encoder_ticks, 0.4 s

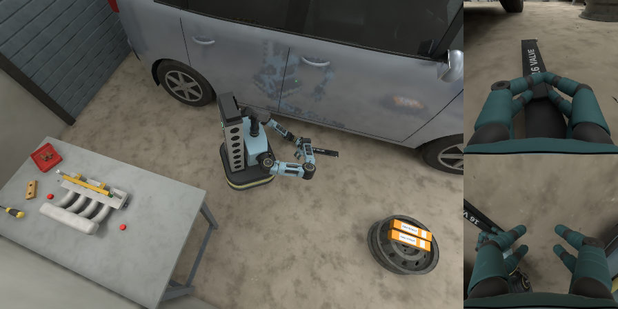R joints 88 29 -107 99 -94 72 51, 445 -85 177, 0 0 -100, -94 -34 0, 42, tips 18 -29 131, 19 29 131, -19 29 131, -19 -29 131. L joints 39 17 -80 47 -134 -17 -83, 605 36 36, 73 -60 -33, -64 -77 0, 0, tips 18 9 125, 19 -2 123, -19 -20 130, -19 20 131. Torso joints 22. Base. Camera -250 -846 1950, 7 47 -88, 96 -26 -6
3053,2383,825,3174,973,2870,2624,42,18,-29,131,19,29,131,-19,29,131,-19,-29,131,2490,2247,1141,2585,525,1852,1105,0,18,9,125,19,-2,123,-19,-20,130,-19,20,131,22,0,0,2048

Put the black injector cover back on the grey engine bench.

3053,2383,825,3174,973,2870,2624,42,18,-29,131,19,29,131,-19,29,131,-19,-29,131,2491,2247,1139,2586,524,1852,1107,20,19,18,130,19,-16,128,-19,-13,128,-19,12,128,22,0,0,2048
